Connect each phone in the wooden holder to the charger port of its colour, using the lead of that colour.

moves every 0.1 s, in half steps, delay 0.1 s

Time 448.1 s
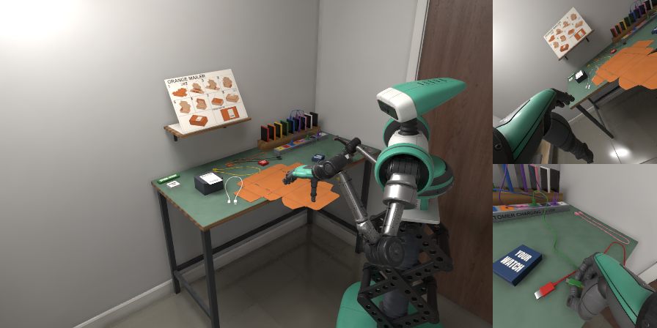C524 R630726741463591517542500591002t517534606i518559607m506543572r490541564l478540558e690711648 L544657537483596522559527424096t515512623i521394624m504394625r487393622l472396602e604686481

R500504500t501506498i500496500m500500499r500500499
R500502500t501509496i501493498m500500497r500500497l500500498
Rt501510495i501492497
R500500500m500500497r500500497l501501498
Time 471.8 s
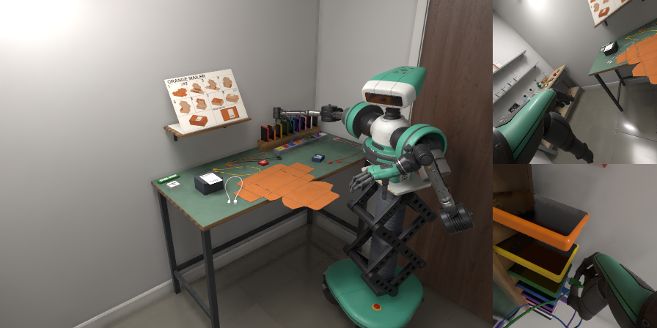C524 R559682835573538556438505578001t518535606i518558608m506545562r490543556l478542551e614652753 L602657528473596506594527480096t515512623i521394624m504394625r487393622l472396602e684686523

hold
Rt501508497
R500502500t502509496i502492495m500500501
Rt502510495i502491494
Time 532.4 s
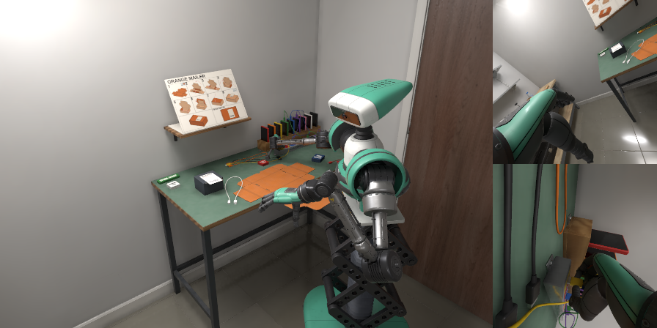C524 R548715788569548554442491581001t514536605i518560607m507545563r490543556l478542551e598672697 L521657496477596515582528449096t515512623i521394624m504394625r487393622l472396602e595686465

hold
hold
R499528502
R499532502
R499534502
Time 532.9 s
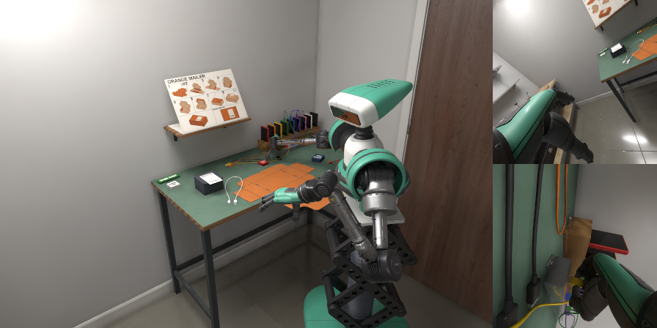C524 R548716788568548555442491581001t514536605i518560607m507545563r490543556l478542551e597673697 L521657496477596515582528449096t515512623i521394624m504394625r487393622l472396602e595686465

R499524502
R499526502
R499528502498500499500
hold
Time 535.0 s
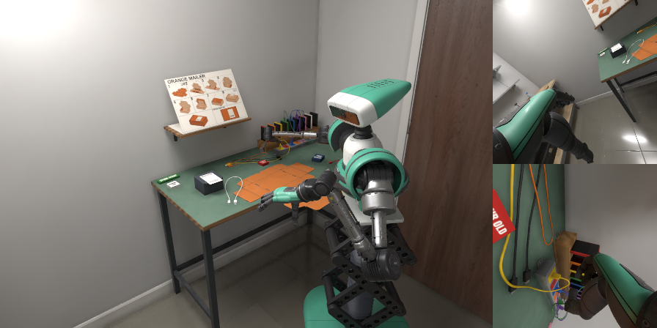C524 R539695766567554550439501580011t518528606i517565608m506543574r490540566l478539559e605663702 L520657497477596515582527449096t515512623i521394624m504394625r487393622l472396602e595686465

R513490450475504536500t500500499i500499500m499500500r499500500l501500500e549504502
R510508463469506544500t500504499i500497499m500500499r500500499l500500499
R514516468467506548500t500499501i499503501m500500501r500500501l500500501
R514518471467506550500m500500501
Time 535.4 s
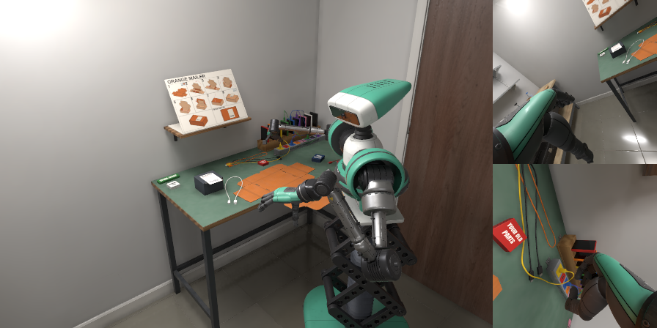C524 R541695755550578537441500581007t517530605i518562607m506543573r490540565l479539559e614670700 L520657497477596515582527449096t515512623i521394624m504394625r487393622l472396602e595686465

R516520472467506550500
R516522472467506550500i500501501
R514522471467506550500
R514524471467506550500
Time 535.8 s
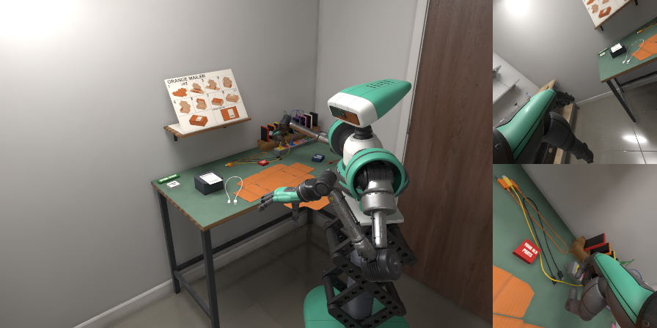C524 R543700748517598514445498584010t517529606i518564608m506543574r490540566l479539560e621686689 L520657497477596515582527449096t515512623i521394624m504394625r487393622l472396602e595686465

R513524470467504550500
R513526470468504549500e518556436
R513526472470504547500e515548436
R510522477474504538500
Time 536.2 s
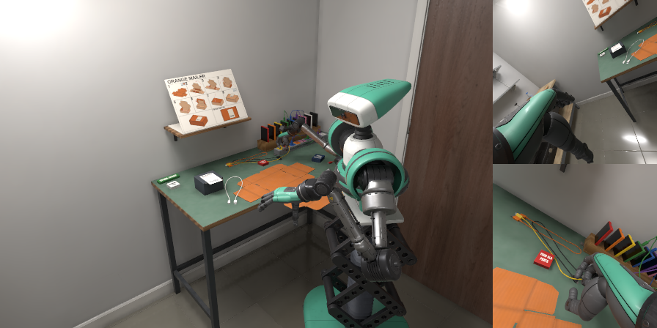C524 R544705740481598490449499586010t517529606i518564608m506543574r490540566l479539560e625698676 L520657497477596515582527449096t515512623i521394624m504394625r487393622l472396602e595686465

R508516483482502527500
R503508492489502514500
hold
R500500500500500500500
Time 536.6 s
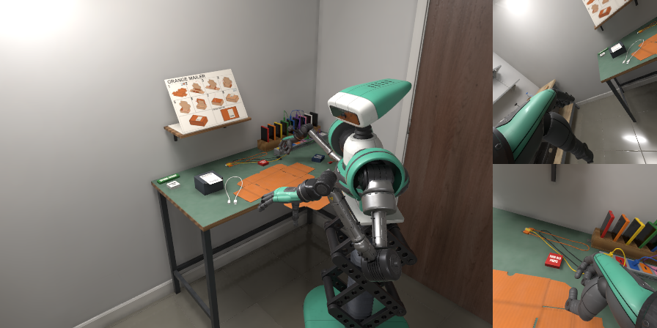C524 R545707737464591480451500587010t517529606i518564608m506543574r490540566l479539560e625702670 L520657497477596515582527449096t515512623i521394624m504394625r487393622l472396602e595686465

hold
B501501500
B506506500
B516516500
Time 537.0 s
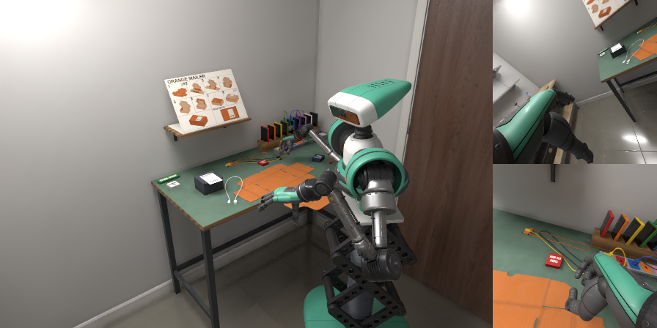C524 R545707737464591480450500587010t517529606i518564608m506543574r490540566l479539560e624702669 L520657497477596515582527449096t515512623i521394624m504394625r487393622l472396602e595686464

B526526500
B534534501
B536536501
B535535500
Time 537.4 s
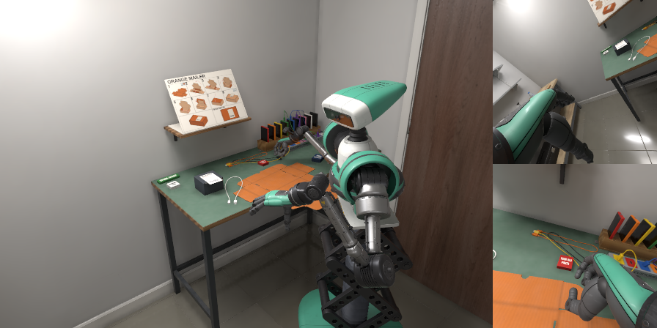C524 R532707726465591480450500587010t517529606i518564608m506543574r490540566l479539560e611702657 L508657486477596515582527449096t515512623i521394624m504394625r487393622l472396602e581686452

B528529500
B519519500
B509508500
B506501500
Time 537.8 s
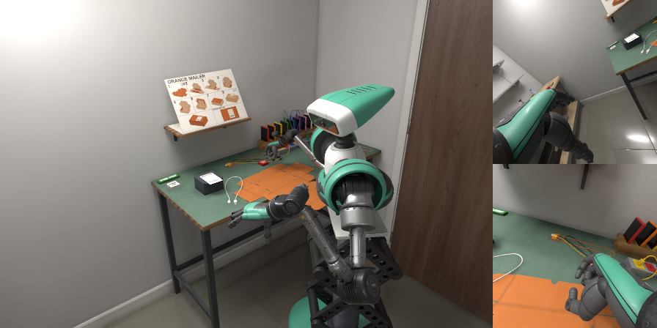C524 R520707715465592480450500587010t517529606i518564608m506543574r490540566l479539560e601702649 L496658474477596515582527449096t515512623i521394624m504394625r487393622l472396602e572686443

B511500500
B521501500
B531503500
B537503500
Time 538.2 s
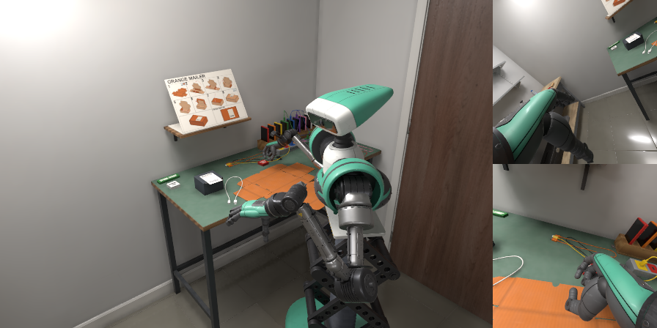C524 R516707716464591480450500587010t517529606i518564608m506543574r490540566l479539560e594702649 L492656476476596515582528449096t515512623i521394624m504394625r487393622l472396602e564686444

B541504499
B542503499
B541503499
B537503500
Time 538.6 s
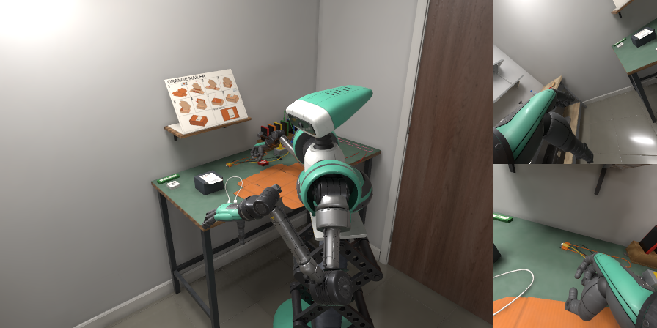C524 R498707715465591480450500587010t517529606i518564608m506543574r490540566l479539560e576702649 L473657475477596515582527449096t515512623i521394624m504394625r487393622l472396602e546686443

B532503500
B526502500
B518501499
B509501500
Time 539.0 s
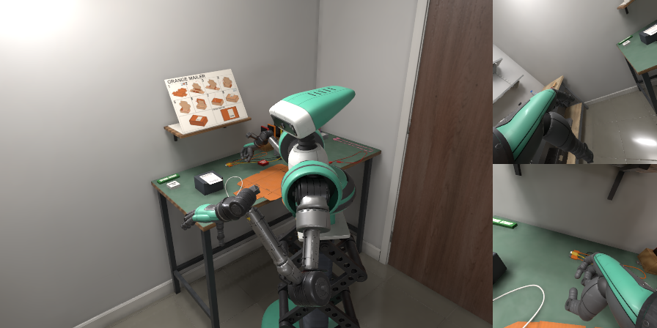C524 R484707715465592480450500587010t517529606i518564608m506543574r490540566l479539560e565702648 L460657475477596515582527449096t515512623i521394624m504394625r487393622l472396602e535686443

hold
hold
hold
hold
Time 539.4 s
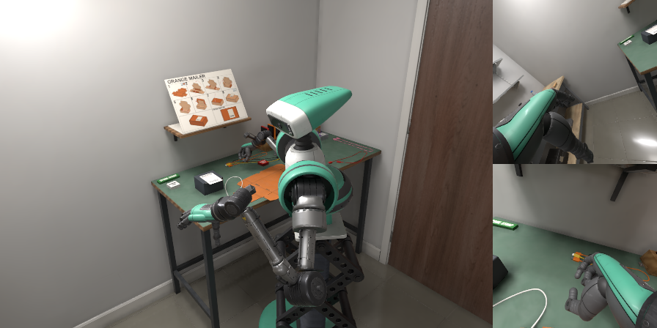C524 R484707715465591480450500587010t517529606i518564608m506543574r490540566l479539560e564702648 L460657475477596515582527449096t515512623i521394624m504394625r487393622l472396602e534686443

hold
R496534502
R495564506500502500500
R490574520
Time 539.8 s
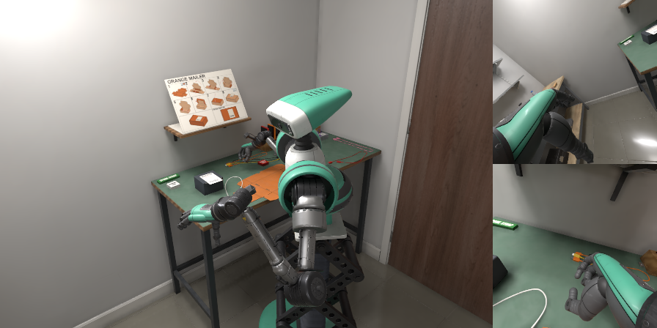C524 R483712715465591480450500587010t517529606i518564608m506543574r490540566l479539560e564703646 L459657475477596515582527449096t515512623i521394624m504394625r487393622l472396602e534686443

R483562540500502500500
R475538564
R470516580
R468502586
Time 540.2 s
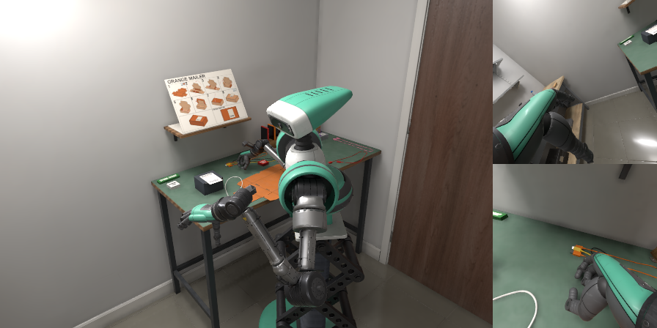C524 R479723725465591480451500587010t517529606i518564608m506543574r490540566l479539560e558700652 L459657475477596515582527449096t515512623i521394624m504394625r487393622l472396602e534686443

R469500587
R469500584
R471498578
R479498562
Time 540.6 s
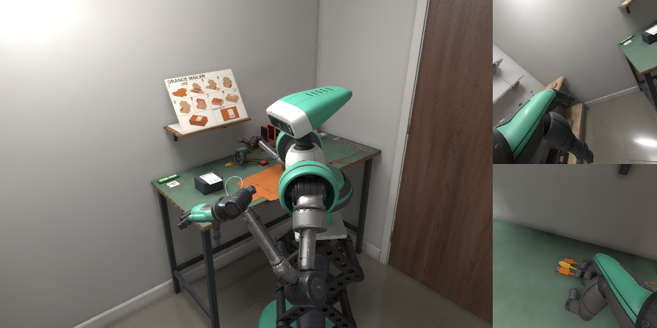C524 R473724743465591480451501587010t517529606i518564608m506543574r490540566l479539560e547691664 L459657475477596515582527449096t515512623i521394624m504394625r487393622l472396602e534686443

R486498542
R494498521
hold
hold
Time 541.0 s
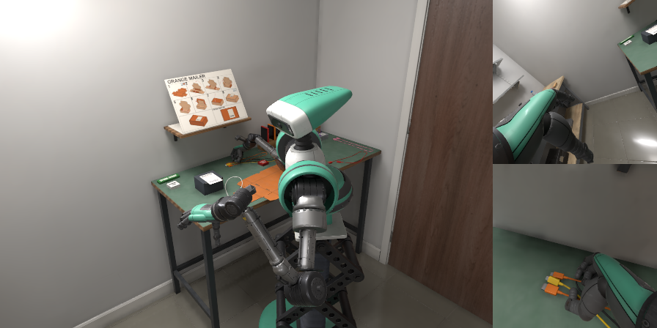C524 R470724751465591480452500587010t517529606i518564608m506543574r490540566l479539560e543686667 L459657475477596515582527449096t515512623i521394624m504394625r487393622l472396602e534686443

hold
R475498484500498500500
R451498468500494500500
R437498458500492500500
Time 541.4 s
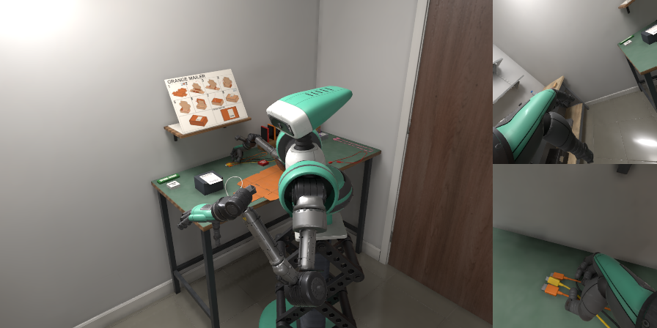C524 R467723748465591480451500587010t517529606i518564608m506543574r490540566l479539560e541687667 L459657475477596515582527449096t515512623i521394624m504394625r487393622l472396602e534686443

R436500455499492502500
R448508463
R466516475500498500500
R484520488
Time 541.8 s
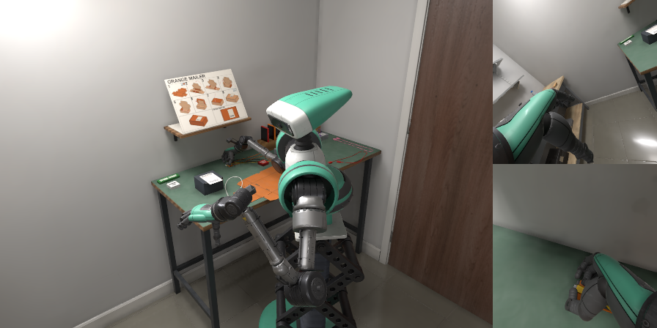C524 R455725740466591478447500585010t517529606i518564608m506543574r490540566l479539560e537688664 L459657475477596515582527449096t515512623i521394624m504394625r487393622l472396602e534686443

R495518496
R502512501
R506506502
R511504506
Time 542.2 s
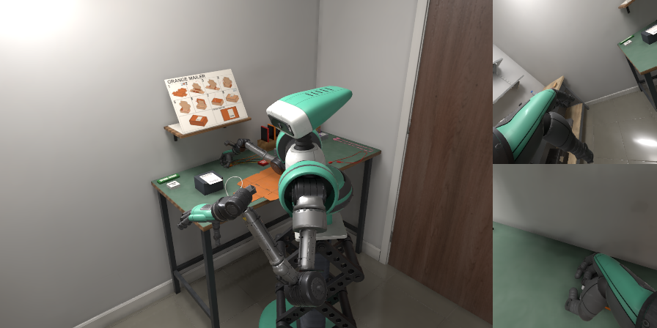C524 R454727739466591479447500585010t517529606i518564608m506543574r490540566l479539560e537689664 L459657475477596515582527449096t515512623i521394624m504394625r487393622l472396602e534686443

R514504508
R517502510
R519502512
R519502512
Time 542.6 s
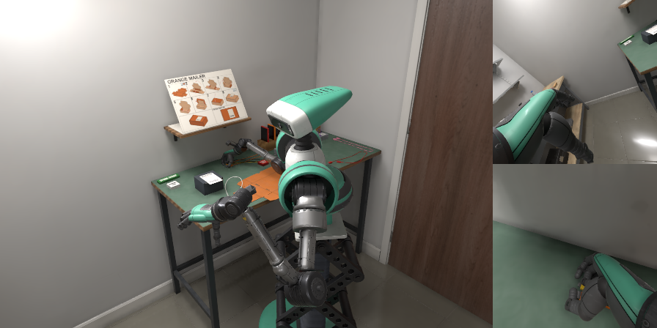C524 R457727741466591478447500585010t518529606i518564608m506543574r490540566l479539560e538688665 L459657475477596515582527449096t515512623i521394624m504394625r487393622l472396602e534686443

R519502512t500500501
R519502512
R519502512
R516502512i499501500
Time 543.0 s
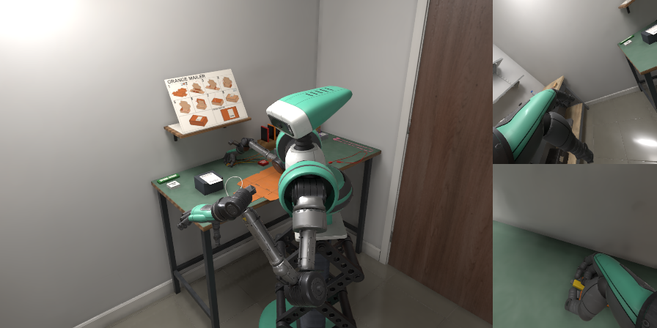C524 R460727743466591479447500585009t518529607i518564608m506543574r490540566l479539560e540688665 L459657474477596515582527449096t515512623i521394624m504394625r487393622l472396602e534686443

R513504510t499501500
hold
hold
hold
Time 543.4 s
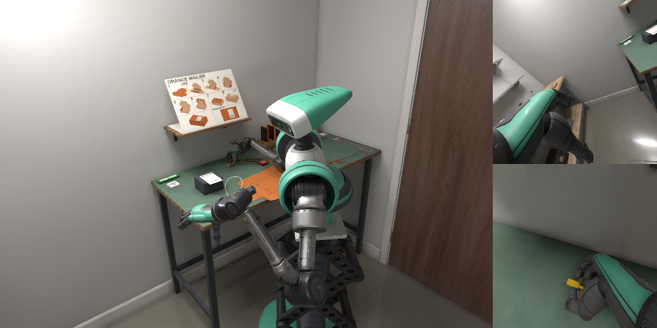C524 R462727745466591478447500585009t518529607i518564607m506543574r490540566l479539560e540688666 L459657474477596515582527449096t515512623i521394624m504394625r487393622l472396602e534686443

R500502500505500494500i499502501
R498500499509500484500t499500499
R498502499510500483500
R500502500508500486500
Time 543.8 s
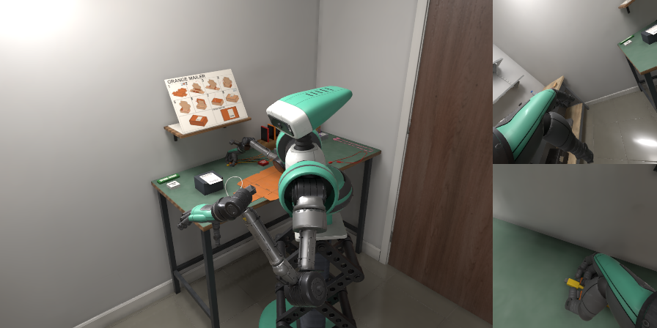C524 R462727745472594483447500585009t517530606i517565608m506543574r490540566l479539560e540687666 L459657475477596515582527449096t515512623i521394624m504394625r487393622l472396602e534686443

R505502504
R506502505
R505502504500500500500i499500500
R500502500t500499500
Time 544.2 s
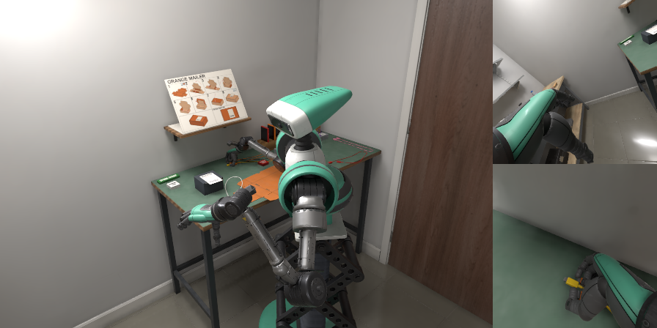C524 R463728745476596485447500585010t517530606i517566608m506543574r490540566l479539560e540687666 L459657475477596515582527449096t515512623i521394624m504394625r487393622l472396602e534686443

Rt500499501i500499500
hold
hold
Ri500499500
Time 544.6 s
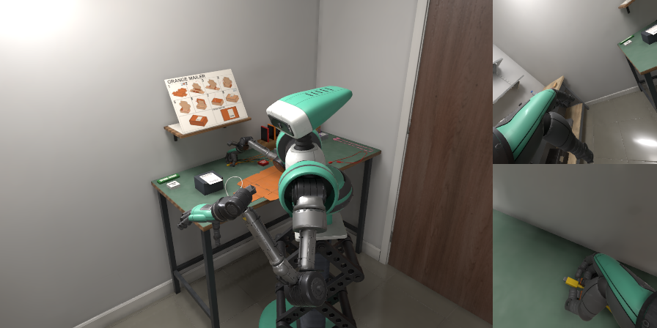C524 R463728745476596485447500585010t518529606i517565608m506543574r490540566l479539560e540687666 L459657475477596515582527449096t515512623i521394624m504394625r487393622l472396602e534686443

Ri500498500
R497502498
R490500493
R489500492t500502499i500497499
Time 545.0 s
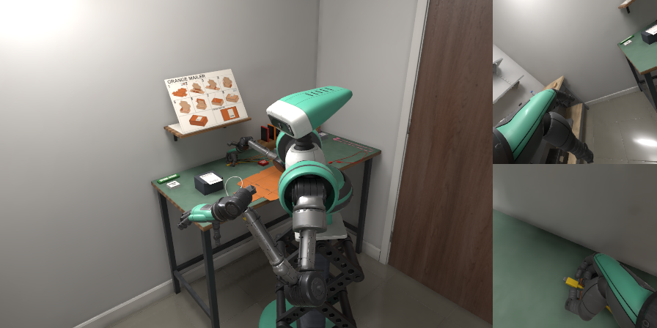C524 R463728745476596485447500585009t517529606i518564608m506543574r490540566l479539560e540687666 L459657475477596515582527449096t515512623i521394624m504394625r487393622l472396602e534686443

R492502494t501508497i501493497m500500498r500500498l500501498
R498502499t501512496i502489495m500500497r500500497l501500497
R505500504t501506498i501495498m500500497
R509498504t500499501i500500501m500500497r500500497l501501497
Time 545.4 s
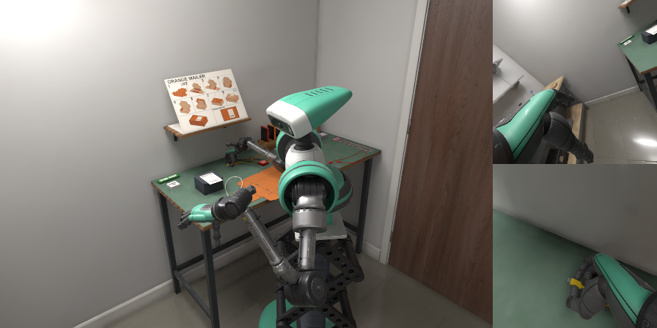C524 R461728744476596485446500584002t518534605i518560606m506543572r490540564l479539558e540687666 L459657475477596515582527449096t515512623i521394624m504394625r487393622l472396602e534686443

R511498506t500498501i500501501m500500497r500500497l500500498
R505500504i500502501r500501498l500501498
R497500500t499500500i499500500m500500499l499500500
R495500496t500499500i500501500m500500501r500501501l500500501
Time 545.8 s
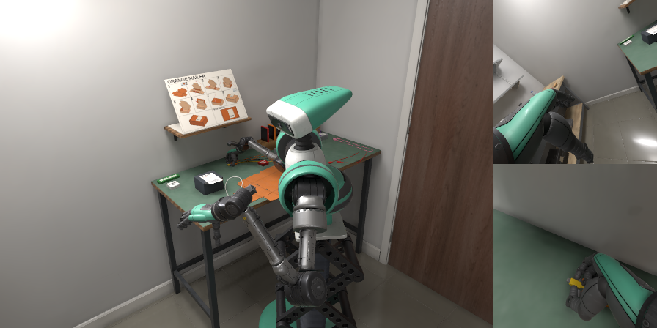C524 R463728745476596485446500584004t518533606i518561607m506543569r490541561l479540555e540687666 L459657475477596515582527449096t515512623i521394624m504394625r487393622l472396602e534686443

R495500496i500501500m500500502r500500502l500500502
R498500499m500500503r500500503
Rt500499501l501500502
Rm500500502
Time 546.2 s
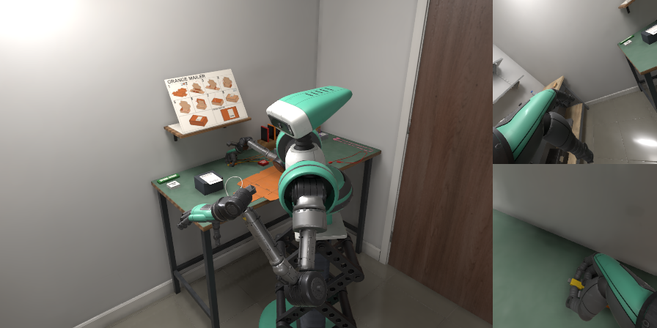C524 R462728744476596485446500584005t518532606i518562607m506543571r490541564l479540558e540687666 L459657475477596515582527449096t515512623i521394624m504394625r487393622l472396602e534686443

hold
Ri500501501m500500502r500500502l500500502
R500502500t499499501m500500502
hold
Rt499498501i499501500r500499501l500499500
hold
R502500501
R503500502
hold
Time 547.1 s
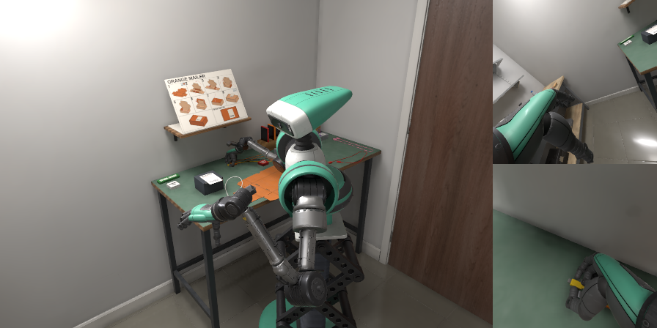C524 R462728744476596485446500584006t518531606i518563608m506543574r490540566l479539559e540687666 L459657475477596515582527449096t515512623i521394624m504394625r487393622l472396602e534686443

hold
hold
R503500500
hold
R504500501
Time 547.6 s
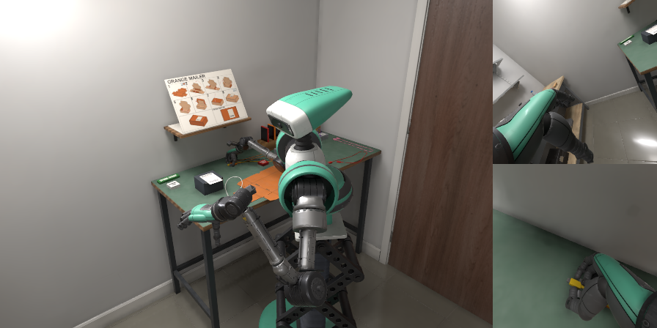C524 R463728745476596485447500585007t518531606i518563608m506543574r490540566l479539559e541687666 L459657475477596515582527449096t515512623i521394624m504394625r487393622l472396602e534686443

R505502504t499502500i500497500
R505504504t500501499i500498499r500500499
R502506504t500504498i501496498m500500498r500500498l500501499
Rt500507497i501494497m500500497r500500497l501500497
